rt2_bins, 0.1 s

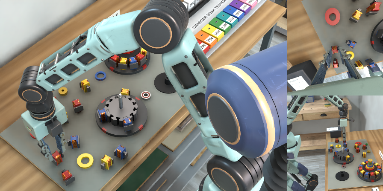R 492 164 76, 0 0 -100, -10 -99 0, 30. Base. Camera -115 505 1106, 41 -49 -77, -77 -64 0

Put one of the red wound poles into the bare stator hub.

0 128 128 126 128 128 128 199 128 128 128
